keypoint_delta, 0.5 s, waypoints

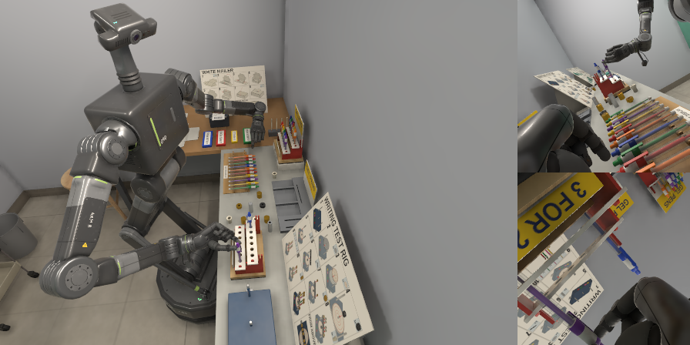R -109 765 499, 86 -17 -47, 48 1 88, 2, tips 16 34 124, 17 56 126, 7 45 63, -10 43 56, -22 42 51. L -69 857 1160, -15 84 -53, -7 52 85, 9, tips 15 -30 124, 15 -64 126, 6 -44 74, -10 -40 66, -21 -39 60. Base. Camera 928, -3 67 74, 100 4 0

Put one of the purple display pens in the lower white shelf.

R499524500503501505499501497t501511497i502489496m500500500r500500500l500500500 L500500500499502504500497496t500500500i499500500m500500500r500500500l500500500 B500500500
